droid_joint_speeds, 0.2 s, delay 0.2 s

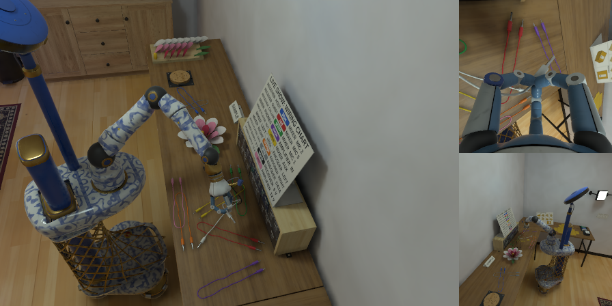R joints -7 50 -63 104 31 25 90, 426 -431 190, -1 -62 -79, -87 -38 31, 1, tips 0 -9 133, 6 3 130, -7 6 133. Torso joints 581. Base. Camera -31 -1082 1430, 38 56 -74, 86 -52 5

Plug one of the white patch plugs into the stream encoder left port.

[0.37, -0.54, 0.61, 0.30, -0.14, -0.60, -0.71, 1.00, 0.000, 0.005, -0.005, 0.000, 0.000, 0.000, 0.000, 0.000, 0.000, 0.000, 0.000, 0.000, 0.00]
